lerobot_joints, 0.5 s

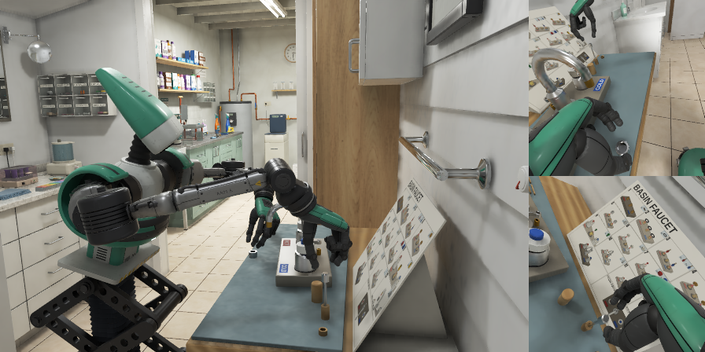R joints 116 57 -89 76 104 -64 -17, 658 -296 141, 2 1 -100, 81 58 2, 33, tips 15 23 124, 23 71 125, 6 71 126, -10 40 66, -22 39 60. L joints 91 61 -76 123 104 -53 10, 421 45 60, -31 -27 -91, -59 80 -4, 43, tips 15 -18 124, 24 -76 125, 6 -76 125, -10 -40 66, -21 -39 59. Torso joints 145. Base. Camera 714 -1161 470, -20 96 -17, 98 20 -2
{"right_j1.pos": 116.4, "right_j2.pos": 56.9, "right_j3.pos": -89.2, "right_j4.pos": 76.0, "right_j5.pos": 104.1, "right_j6.pos": -64.4, "right_j7.pos": -17.4, "right_grip.pos": 34, "right_thumb_x.pos": 14.8, "right_thumb_y.pos": 22.8, "right_thumb_z.pos": 124.5, "right_index_x.pos": 23.5, "right_index_y.pos": 70.7, "right_index_z.pos": 125.0, "right_middle_x.pos": 6.3, "right_middle_y.pos": 70.9, "right_middle_z.pos": 125.5, "right_ring_x.pos": -9.7, "right_ring_y.pos": 40.4, "right_ring_z.pos": 65.8, "right_little_x.pos": -21.6, "right_little_y.pos": 39.3, "right_little_z.pos": 59.8, "left_j1.pos": 91.3, "left_j2.pos": 61.0, "left_j3.pos": -75.6, "left_j4.pos": 123.2, "left_j5.pos": 103.6, "left_j6.pos": -53.4, "left_j7.pos": 10.3, "left_grip.pos": 45, "left_thumb_x.pos": 14.8, "left_thumb_y.pos": -17.6, "left_thumb_z.pos": 124.3, "left_index_x.pos": 24.2, "left_index_y.pos": -75.6, "left_index_z.pos": 124.8, "left_middle_x.pos": 6.5, "left_middle_y.pos": -75.6, "left_middle_z.pos": 125.2, "left_ring_x.pos": -9.6, "left_ring_y.pos": -40.2, "left_ring_z.pos": 65.8, "left_little_x.pos": -21.4, "left_little_y.pos": -39.4, "left_little_z.pos": 59.4, "t1.pos": 144.6, "forward.pos": 0.0, "left.pos": 0.0, "turn_left.pos": 0.0}

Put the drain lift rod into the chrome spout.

{"right_j1.pos": 113.5, "right_j2.pos": 58.0, "right_j3.pos": -89.4, "right_j4.pos": 78.0, "right_j5.pos": 103.1, "right_j6.pos": -61.5, "right_j7.pos": -17.3, "right_grip.pos": 18, "right_thumb_x.pos": 14.9, "right_thumb_y.pos": 31.3, "right_thumb_z.pos": 124.5, "right_index_x.pos": 23.5, "right_index_y.pos": 64.2, "right_index_z.pos": 125.6, "right_middle_x.pos": 6.3, "right_middle_y.pos": 61.1, "right_middle_z.pos": 125.6, "right_ring_x.pos": -9.8, "right_ring_y.pos": 40.2, "right_ring_z.pos": 66.0, "right_little_x.pos": -21.4, "right_little_y.pos": 39.2, "right_little_z.pos": 60.0, "left_j1.pos": 91.3, "left_j2.pos": 61.0, "left_j3.pos": -75.6, "left_j4.pos": 123.2, "left_j5.pos": 103.6, "left_j6.pos": -53.4, "left_j7.pos": 10.3, "left_grip.pos": 45, "left_thumb_x.pos": 15.4, "left_thumb_y.pos": -17.1, "left_thumb_z.pos": 124.3, "left_index_x.pos": 24.2, "left_index_y.pos": -74.9, "left_index_z.pos": 124.8, "left_middle_x.pos": 6.4, "left_middle_y.pos": -76.3, "left_middle_z.pos": 125.2, "left_ring_x.pos": -9.6, "left_ring_y.pos": -40.2, "left_ring_z.pos": 65.8, "left_little_x.pos": -21.2, "left_little_y.pos": -39.5, "left_little_z.pos": 59.4, "t1.pos": 144.6, "forward.pos": 0.0, "left.pos": 0.1, "turn_left.pos": 0.0}
